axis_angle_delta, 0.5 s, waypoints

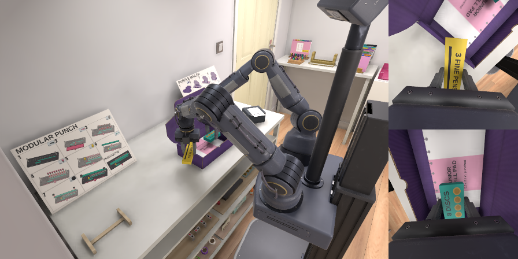R 507 -108 889, -1 0 -100, 98 -18 -1, 51. L 503 125 934, -1 -1 -100, -92 -40 1, 42. Base. Camera -8 797 1594, 49 -69 -54, -84 -54 -6

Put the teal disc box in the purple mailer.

right position: 0.6 -0.1 -3.8; rotation: 0.40 -0.91 -0.02 0.5; gripper: 6.7
left position: 0.0 0.0 0.1; rotation: -0.42 0.63 0.65 0.1; gripper: 4.1
base: 0.0 0.0 0.0
